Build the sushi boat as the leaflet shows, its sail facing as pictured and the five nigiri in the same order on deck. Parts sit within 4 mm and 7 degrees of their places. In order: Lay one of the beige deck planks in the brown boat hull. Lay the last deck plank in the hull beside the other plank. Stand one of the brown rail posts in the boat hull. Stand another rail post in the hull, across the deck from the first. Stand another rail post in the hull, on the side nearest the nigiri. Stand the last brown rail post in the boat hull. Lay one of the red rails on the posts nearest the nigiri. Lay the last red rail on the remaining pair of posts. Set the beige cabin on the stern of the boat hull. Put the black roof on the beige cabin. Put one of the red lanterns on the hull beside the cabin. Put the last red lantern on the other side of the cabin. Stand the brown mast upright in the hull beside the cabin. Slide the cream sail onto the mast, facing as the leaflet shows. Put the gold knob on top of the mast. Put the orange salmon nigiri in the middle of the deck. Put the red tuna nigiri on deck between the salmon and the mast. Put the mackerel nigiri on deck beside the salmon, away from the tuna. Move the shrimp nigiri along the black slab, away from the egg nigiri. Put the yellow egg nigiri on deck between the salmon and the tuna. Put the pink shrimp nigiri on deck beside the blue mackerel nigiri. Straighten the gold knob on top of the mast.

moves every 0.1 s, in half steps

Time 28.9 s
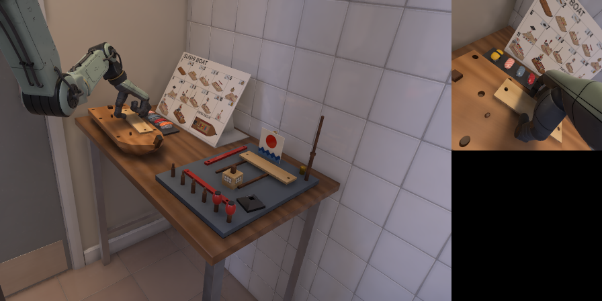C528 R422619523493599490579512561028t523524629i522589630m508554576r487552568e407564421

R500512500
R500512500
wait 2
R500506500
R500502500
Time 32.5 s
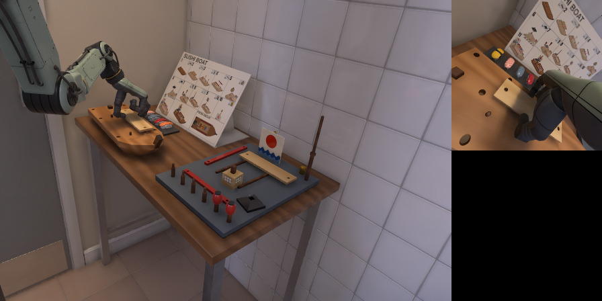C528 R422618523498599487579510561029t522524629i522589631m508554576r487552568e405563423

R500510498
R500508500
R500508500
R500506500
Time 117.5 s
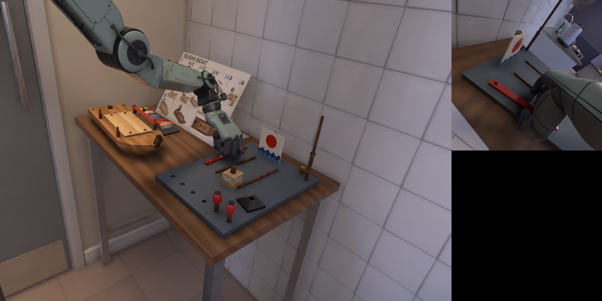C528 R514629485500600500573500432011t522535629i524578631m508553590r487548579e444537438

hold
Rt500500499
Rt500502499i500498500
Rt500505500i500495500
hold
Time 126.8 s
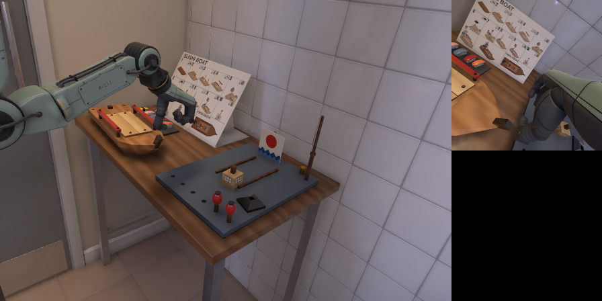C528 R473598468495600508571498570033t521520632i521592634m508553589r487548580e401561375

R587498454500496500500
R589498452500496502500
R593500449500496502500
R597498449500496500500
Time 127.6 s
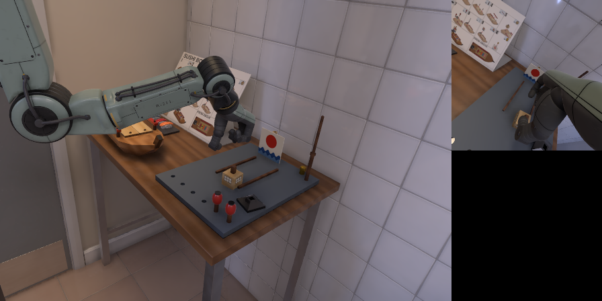C528 R514599445491599509566499575033t521520632i521592634m508553589r487548580e421560387

R551552475500496502500
R525564488500496500500
R507552495
R498530500
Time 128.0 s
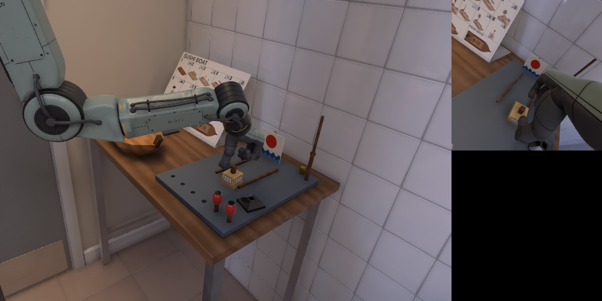C528 R519611442489599509564500577033t521520632i521592634m508553589r487548580e427559388

R498514502
hold
hold
hold
R500514500
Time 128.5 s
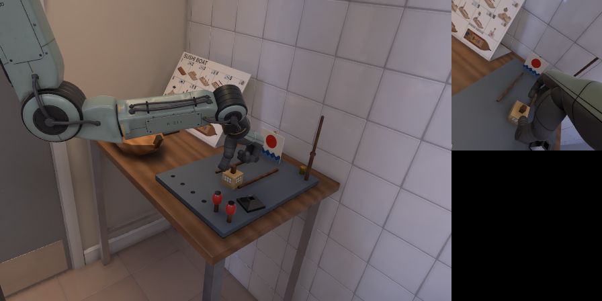C528 R519612442490599509564499577033t521520632i521592634m508553589r487548580e427559388

R500530500
R500534500
R500532500
R500528500
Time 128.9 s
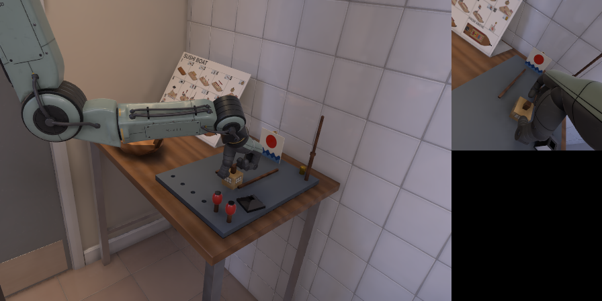C528 R519619442490599509564500577033t521520632i521592634m508553589r487548580e427559388

R500522500
R500516500
R500508500
R500504500
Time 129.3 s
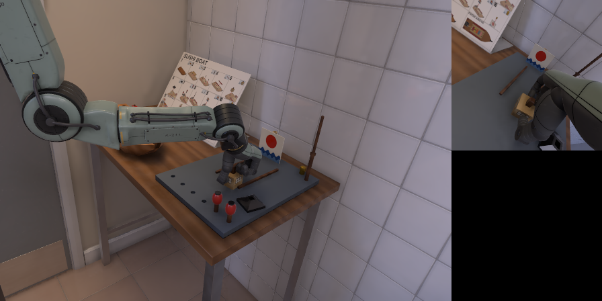C528 R519623442490599509564499577033t521520632i521592634m508553589r487548580e427559388

hold
hold
Rt501502496i501499497
R500500500500498500500t501505496i501495496
hold
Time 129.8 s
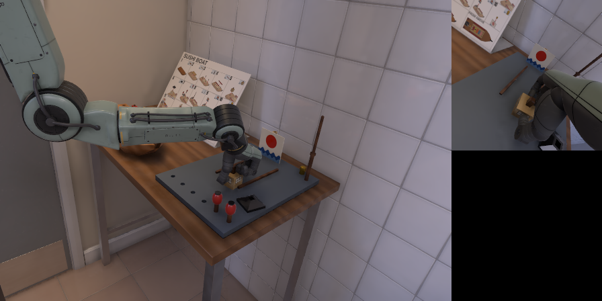C528 R519623442490599509564499577029t522523629i522590631m508553589r487548580e427559388

Rt500503499i500496499
Rt500502500i500495500
Rt500500501i500499501
Rt500501500i500498500m500500499
Rt501503499i501496499m500500497r500500497
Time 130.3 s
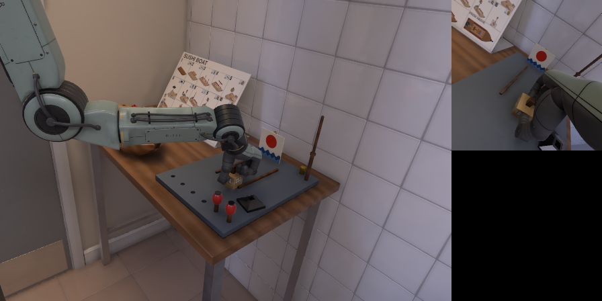C528 R519623442490599509563499577025t522525629i522586631m508553589r487548580e427559388

Rt501505498i501494497m500500496r500500496
Ri501494498m500500496
Rt500506499i501493498m500500496r500500497
Rm500500496r500500497
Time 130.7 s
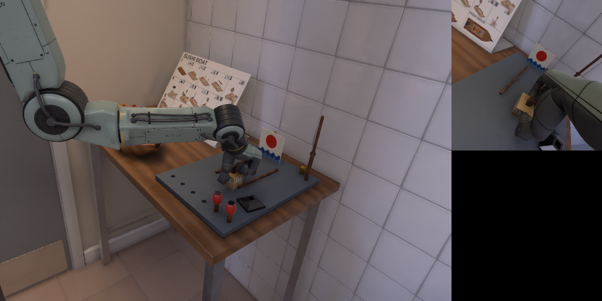C528 R519623442490599509563499577023t523526628i523585630m508553584r487548575e427559388

Rm500500496r500500497
R500496500m500500496r500501497
R500478500m500500496r500501497
R496458502500502500500
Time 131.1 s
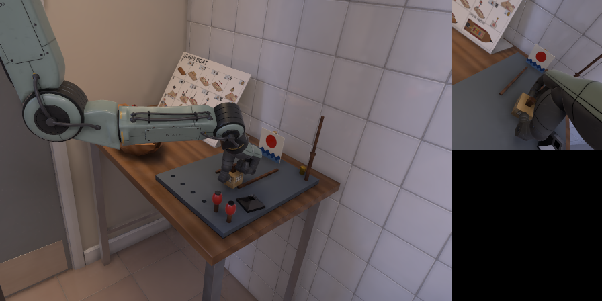C528 R519621442490599509563499577023t522527629i523585630m508553579r487549571e427559388

R481442514m500501497r500501497
R461436530500504500500
R441454551
R423478565500502502500r499502499
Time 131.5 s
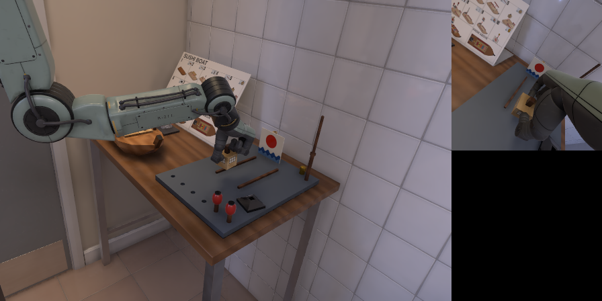C528 R511609449491599509565499576024t522527629i523585630m508554576r487550568e421560388

R417490568500504502500
R417492568500504500500
R417492568
R417492568502502500500
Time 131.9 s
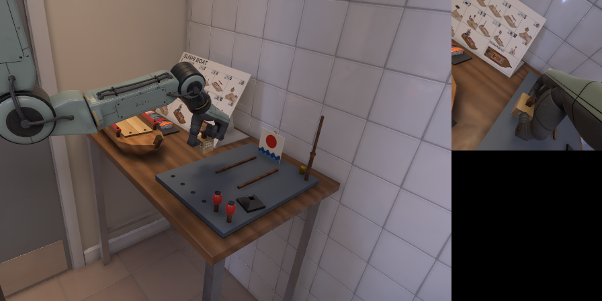C528 R493607464491599509567500574024t522527629i523585630m508554576r486552568e411561385

R419492569502504502500
R419490569502504502500
R419490569
R417492568500502500500
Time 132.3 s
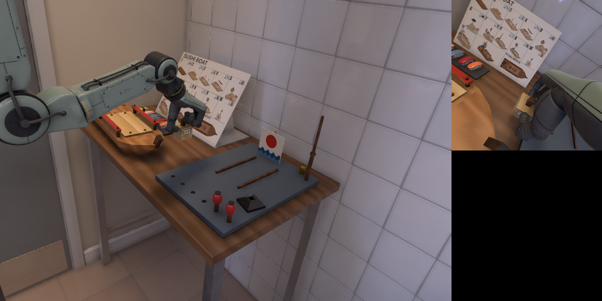C528 R475605480491599509569500572024t522527629i523585630m508554576r486552568e408561384

R417492568502504502500
R417490568502504502500
R419490569
R419490569500502502500
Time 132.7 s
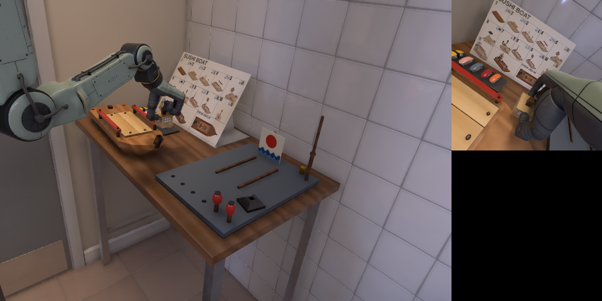C528 R456603496491599510571500570024t522527629i523585630m508554576r486552568e410561388

R417492568502504502500
R417492568
R417490566500502500500
R419488569500502500500
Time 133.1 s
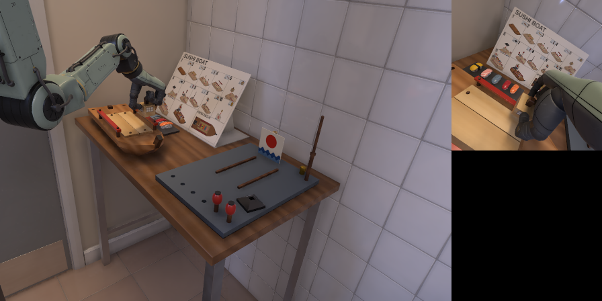C528 R438601511491599510573499568024t522527629i523585630m508554576r486552568e410560398

R419490569500502502500
R419490569500504502500
R417490568
R417490568502502500500
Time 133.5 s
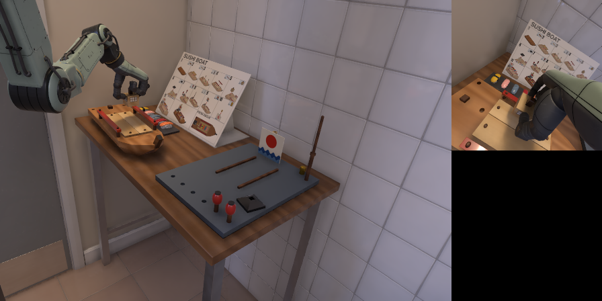C528 R419599527491599510575500566024t522527629i523585630m508554576r486552568e406557413

R417490566
R417490566500502502500
R419494569500504502500
R423504565502504500500
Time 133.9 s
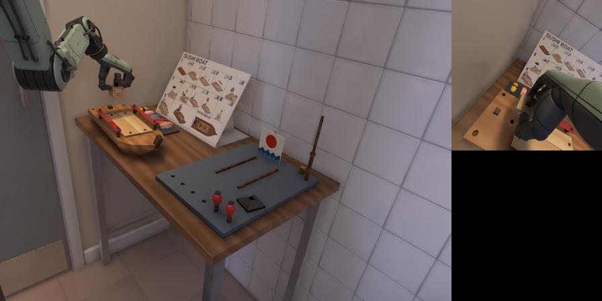C528 R401597542491599510577500564024t522527629i523585630m508554576r486552568e399550429

R445532545502504500500
R470558523
R489558509
R500542500
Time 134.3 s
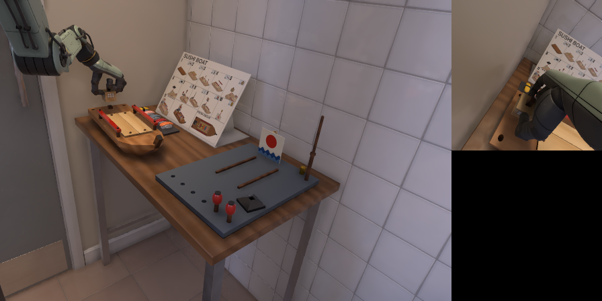C528 R392607549492599510578500563024t522527629i523585630m508554576r486552568e395545437

R504522498
hold
hold
hold
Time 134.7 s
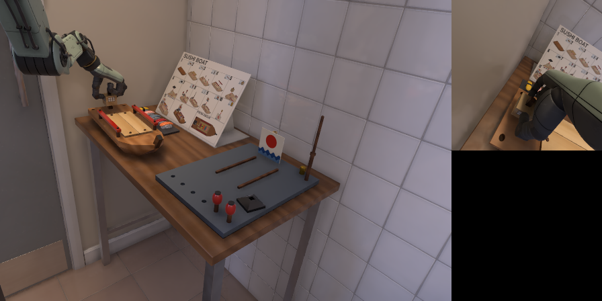C528 R392610549491599511578500563024t522527629i523585630m508554576r486552568e395545437

R500504498500502502500
R500508498
R502508500
R502508500
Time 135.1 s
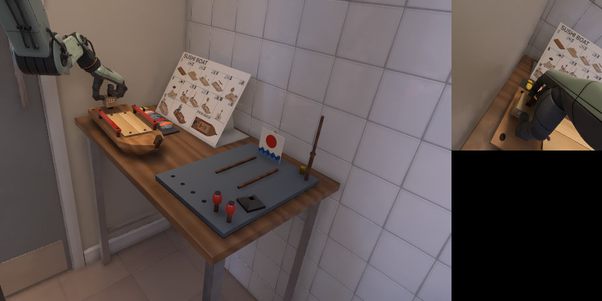C528 R393612549491599511578501562024t522527629i523585630m508554576r486552568e395545437

R500508500
R500508500
R500508500
R500510498
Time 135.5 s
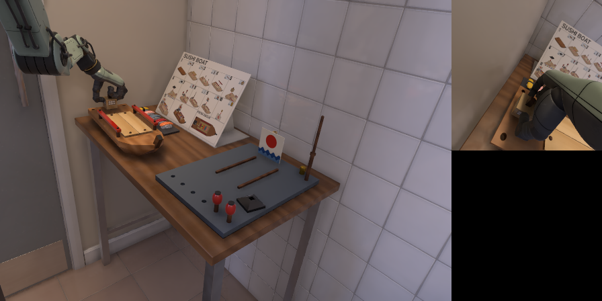C528 R393614549491599511578501562024t522527629i523585630m508554576r486552568e395545438

R500508500
R500506500
R500504500
hold
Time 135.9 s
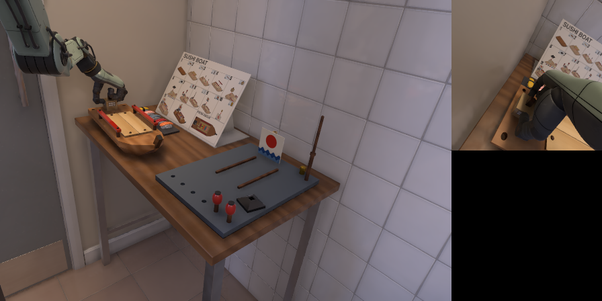C528 R393615549491599511578500562024t522527629i523585630m508554576r486552568e395544438

hold
Rt500504498i501495499
Rt500501500i500498500
Rt500499500i499500500
Ri500501500
Rt500499500
Rt500499500i500501500
Rt500496500i500503500
Rt499496500i499503499
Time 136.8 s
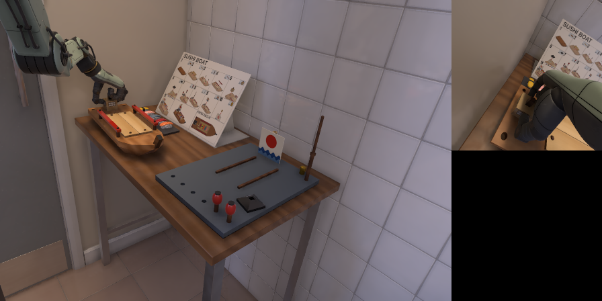C528 R393615549491599511578500562029t522523629i522588631m508554576r486552568e395544438

Rm500499502r500499502
Rt500500499i500501500m500499507r500498506
Rm500498509r500499506
Rt500501500m500499508r501499507
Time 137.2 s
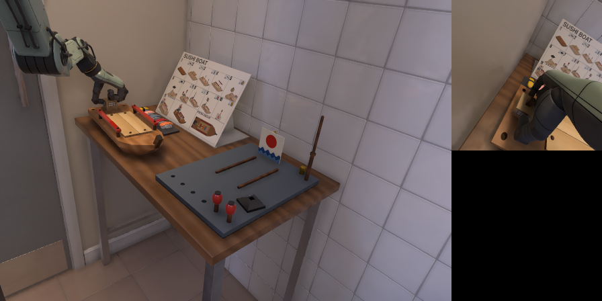C528 R393615549491599511578500562030t522522628i522590630m508552584r486550574e395544438

R500496500m500500506r501499506
R500482500m500501504r500498505
R500466500
R500456500
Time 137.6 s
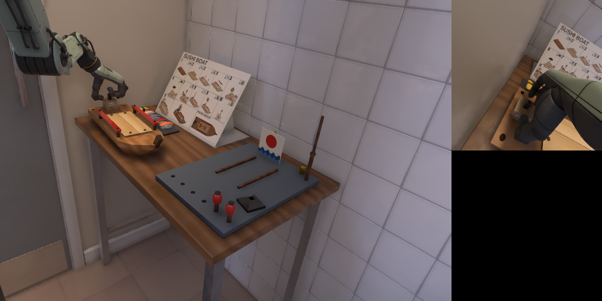C528 R393610549491599511578500562030t522522629i522590630m508552589r486548579e395545437

R500450498t499499503i499502503m500500501
R500442498498500500500
R504438496498502500500
R526444476t500499501
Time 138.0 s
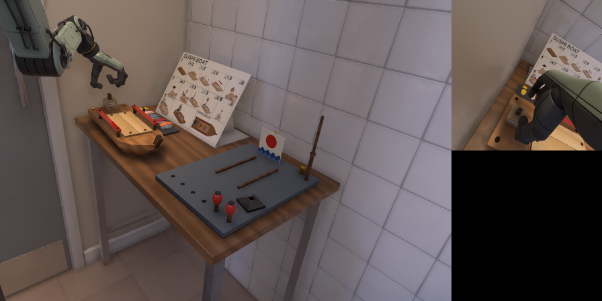C528 R394597548491599511579501562032t521521632i521592633m508552590r486548579e395545436

R551458453500502500500
R568480436500502500500
R577498429498502500500
R579508429498502500500
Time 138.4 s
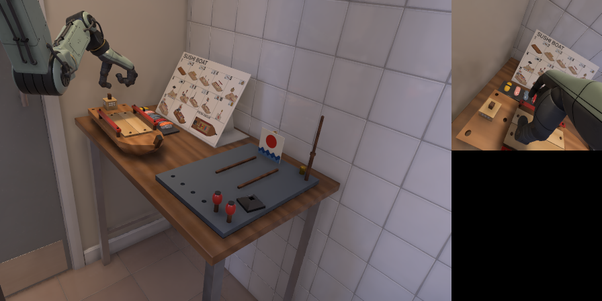C528 R409593534491599511580501560033t521520632i521592633m508552590r486548580e402552424

R579512429500504498500
R577512429
R577508429498502500500
R579506429498502500500
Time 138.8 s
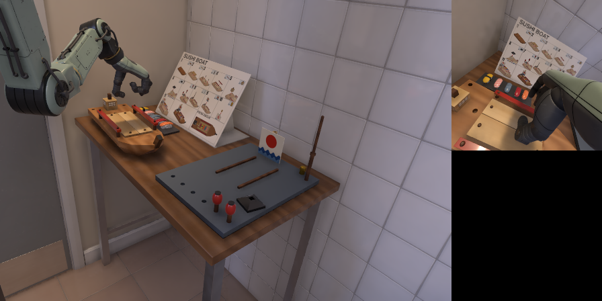C528 R426595518491599511581501559033t521520632i521592633m508552590r486548580e407558408

R579508429
R577510429500504498500
R577510429
R577508429
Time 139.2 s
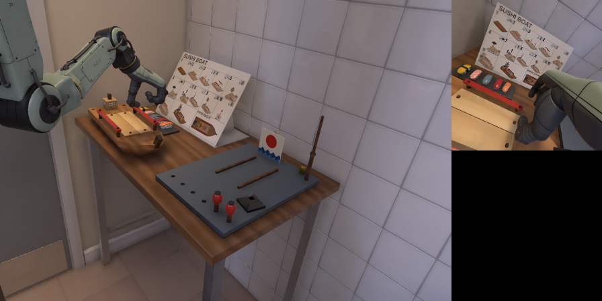C528 R444597502492599511582500558033t521520632i521592633m508552590r486548580e409561394

R577508429498502500500
R577508429498504500500
R577508429500504498500
R577508429
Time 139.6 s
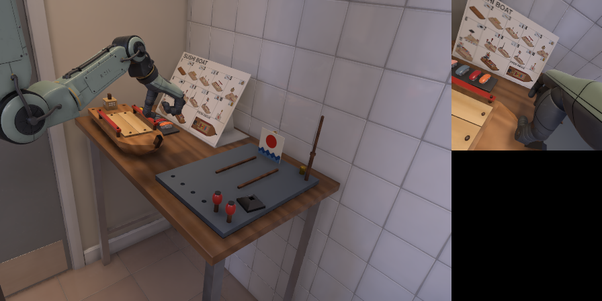C528 R461598486492599512583500556033t521520632i521592633m508552590r486548580e408561384

R577508429498502498500
R577508429498504498500
R579508429
R577508429
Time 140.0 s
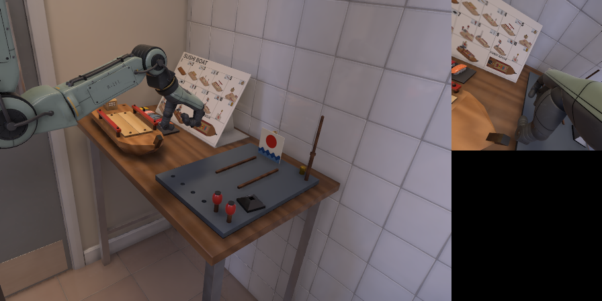C528 R478600469492599512584500555033t521520632i521592633m508552590r486548580e405561379

R577508429500504500500
R577508429
R577506431498502498500
R579506431498504498500
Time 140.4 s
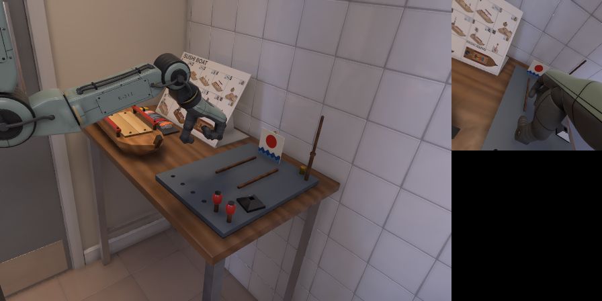C528 R496602453492599512585500553033t521520632i521592633m508552590r486548580e405561381

R577508429
R577508429
R577508429498502498500
R579506429498504498500
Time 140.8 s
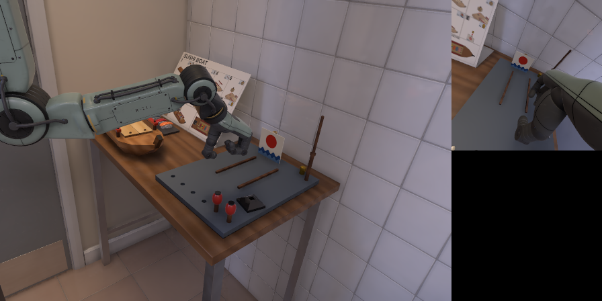C528 R513604437493599512586500552033t521520632i521592633m508552590r486548580e412561384

R577508429
R575514431498502500500
R571524434498504500500
R551546455
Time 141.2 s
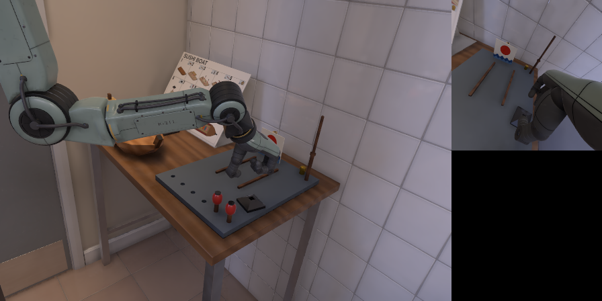C528 R529608422493599512587500550033t521520632i521592633m508552590r486548580e424560385

R526564478
R509556493498502498500
R498540500
R496522502
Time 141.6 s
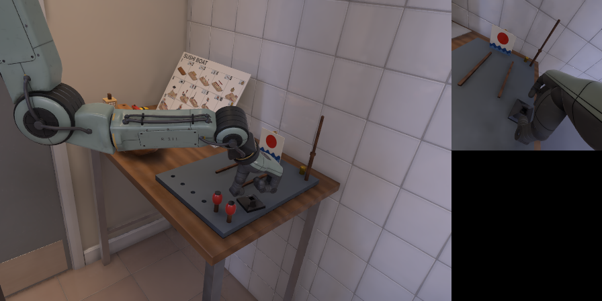C528 R531619420493599512587500549033t521520632i521592633m508552590r486548580e426560385

hold
hold
R500514502
R500526502502502498500
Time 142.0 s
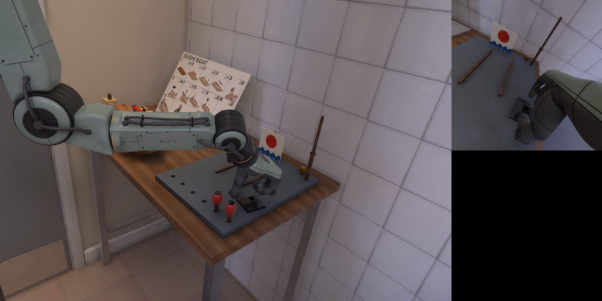C528 R531622421494599512587500549033t521520632i521592633m508552590r486548580e426560385

R498528502
R498528500
R500522500500500500500
R500518500
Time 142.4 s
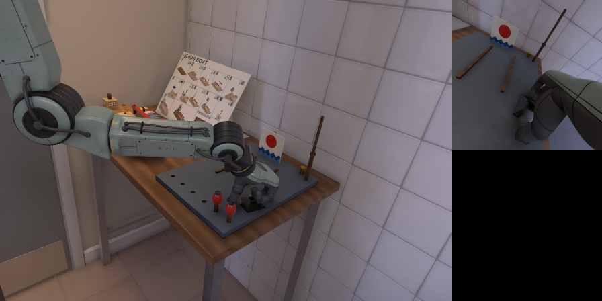C528 R531627421494599512587499549033t521520632i521592633m508552590r486548580e426560385

R502512500
R500508500
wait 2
Rt500502499i500498500
Rt500504499i501495499m500500499r500500499
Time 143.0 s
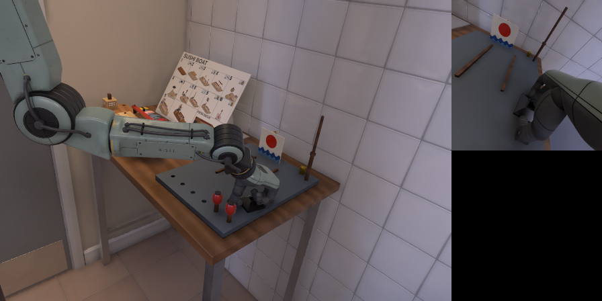C528 R531628421494599512587499549033t522521632i521593633m508552590r486548579e426560385

Rt500505499m500500496r500500497
Rr501500496
Rm500500496r501500496
Rm500500496r500501497
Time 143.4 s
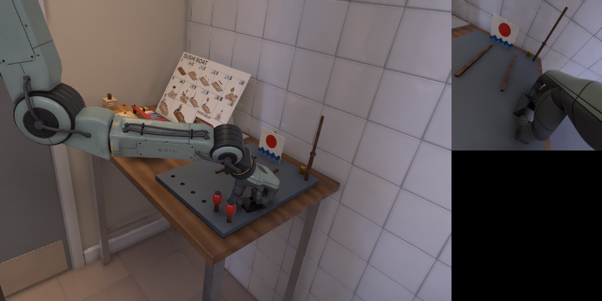C528 R531628421494599512587499549032t521521632i521592633m508553585r487548575e426560385

hold
R498500500m500500498r500501498
R498484500
R498462502
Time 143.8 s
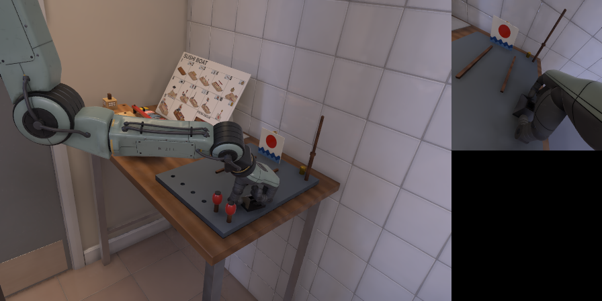C528 R531626421494599512587499549031t521522631i522591633m508553582r487550573e426560385

R495434506500498500500i500496499m500500499
R487416513t500504499i500495499m500500498r500501499
R465426533502498502500t500505499m500501497r500501498
R441448555502496502500t501506499i501494499m500501497r500501497
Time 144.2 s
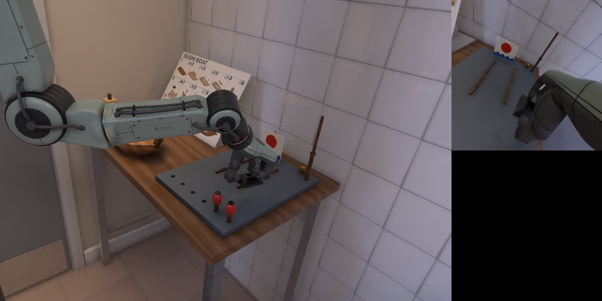C528 R525610426494599513587499550031t521522632i521591633m508553579r487550571e422560385

R427468565
R423480571502498502500m500500498r499501498
R423488571
R425488571502496502500
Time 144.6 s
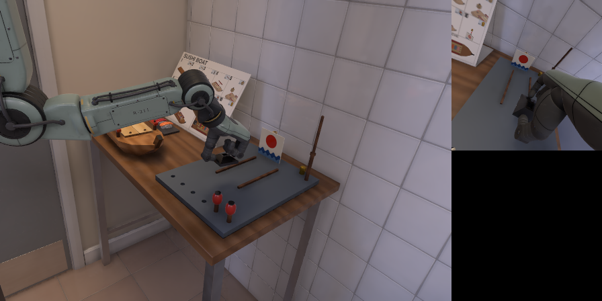C528 R508605442493599513586499551031t522522632i522591633m508553577r486552569e411561384

R425488571
R423488571504498502500
R423488571504496502500t500506498m500501499r500500499
R423488569
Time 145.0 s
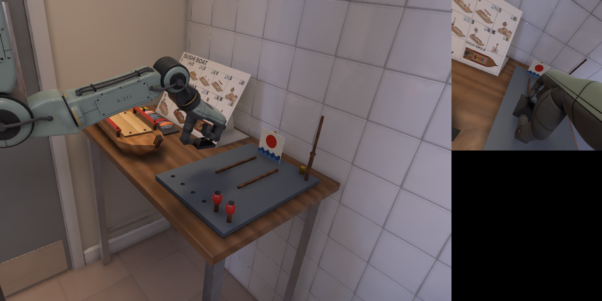C528 R491603458492599514585499553031t522522631i522591633m508554576r486552568e404561381

R423488569
R425488571502498500500
R425488571502496502500
R423488571502496502500
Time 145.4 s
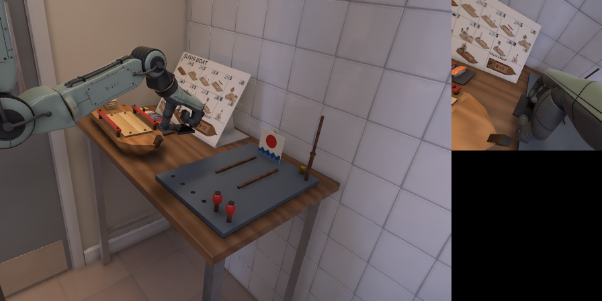C528 R474600474492599514584499554032t522522631i522591633m508554576r486552568e404561379

R423488571504496502500
R423488571
R425488569502498502500
R425488569502496502500
